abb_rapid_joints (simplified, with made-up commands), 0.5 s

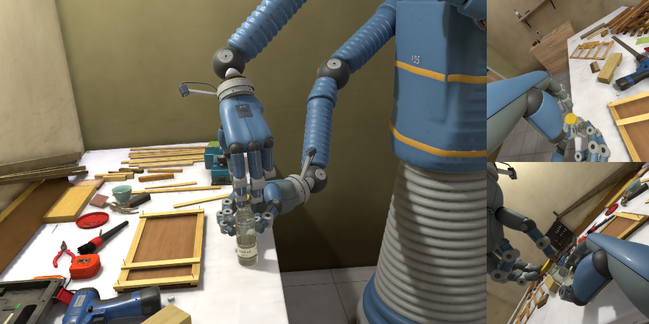R joints 64 -22 50 40 -30 46 46, 762 410 104, 34 93 -12, 94 -34 0, 43, tips 26 39 197, 41 108 199, 10 109 199, -19 69 90. L joints 115 -16 -23 72 -10 -54 109, 765 423 201, 0 -1 -100, 17 -98 1, 49, tips 26 -37 198, 42 -112 200, 11 -112 200, -18 -64 107. Torso joints 324. Camera 848 1406 632, -9 -94 -34, -99 11 -7
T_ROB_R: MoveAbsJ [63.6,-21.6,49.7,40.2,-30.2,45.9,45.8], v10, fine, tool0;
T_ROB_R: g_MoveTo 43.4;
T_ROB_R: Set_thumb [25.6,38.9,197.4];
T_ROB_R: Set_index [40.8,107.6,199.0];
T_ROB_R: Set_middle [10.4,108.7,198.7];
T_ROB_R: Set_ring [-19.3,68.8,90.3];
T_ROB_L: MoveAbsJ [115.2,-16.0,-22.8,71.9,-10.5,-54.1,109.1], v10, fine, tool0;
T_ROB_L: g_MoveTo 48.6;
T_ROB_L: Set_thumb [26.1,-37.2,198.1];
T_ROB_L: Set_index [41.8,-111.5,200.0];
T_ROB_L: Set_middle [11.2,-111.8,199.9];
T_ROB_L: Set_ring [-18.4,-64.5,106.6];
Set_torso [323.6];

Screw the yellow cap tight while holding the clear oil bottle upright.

T_ROB_R: g_MoveTo 28.9;
T_ROB_R: Set_thumb [27.4,69.0,189.4];
T_ROB_R: Set_index [39.4,92.9,195.1];
T_ROB_R: Set_middle [10.0,94.7,193.9];
T_ROB_R: Set_ring [-19.3,68.9,90.3];
T_ROB_L: MoveAbsJ [114.1,-15.4,-21.0,71.5,-13.5,-53.8,112.3], v40, fine, tool0;
T_ROB_L: g_MoveTo 48.0;
T_ROB_L: Set_thumb [26.3,-37.4,198.2];
T_ROB_L: Set_index [41.8,-111.7,199.9];
T_ROB_L: Set_middle [11.2,-111.8,200.0];
T_ROB_L: Set_ring [-18.4,-64.5,106.8];
